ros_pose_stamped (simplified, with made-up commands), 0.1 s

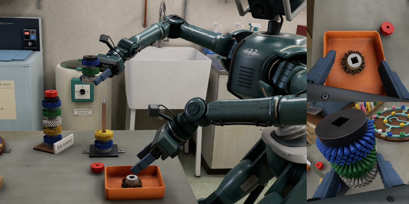R 619 -80 207, 64 65 -42, 71 -70 0, 57. L 486 302 80, 67 -21 -72, -28 -96 2, 73. Base. Camera 591 1238 520, -14 -95 -28, -99 13 4
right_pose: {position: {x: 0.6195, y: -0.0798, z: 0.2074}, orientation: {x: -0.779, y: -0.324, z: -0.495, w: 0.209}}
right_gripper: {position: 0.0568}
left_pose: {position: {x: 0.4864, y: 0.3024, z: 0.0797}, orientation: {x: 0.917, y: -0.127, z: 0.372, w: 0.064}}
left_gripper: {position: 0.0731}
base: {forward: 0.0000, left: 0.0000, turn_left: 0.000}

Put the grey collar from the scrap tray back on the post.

right_pose: {position: {x: 0.6193, y: -0.0798, z: 0.2079}, orientation: {x: -0.778, y: -0.324, z: -0.495, w: 0.209}}
right_gripper: {position: 0.0470}
left_pose: {position: {x: 0.4864, y: 0.3037, z: 0.0758}, orientation: {x: 0.917, y: -0.124, z: 0.374, w: 0.064}}
base: {forward: -0.0001, left: -0.0001, turn_left: 0.000}
